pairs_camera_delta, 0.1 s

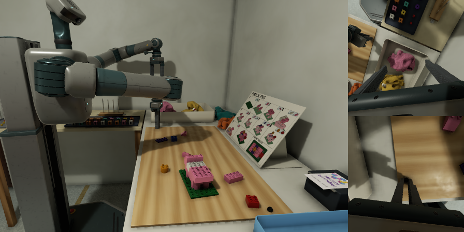R -108 67 1219, -2 96 28, -13 27 -95, 15. L -128 -270 1410, -1 96 28, -59 -23 77, 128. Base. Camera 429, 2 -96 -28

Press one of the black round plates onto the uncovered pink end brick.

R: position x=+1 y=-12 z=-5 grip=-14 | L: position x=+0 y=+0 z=+0
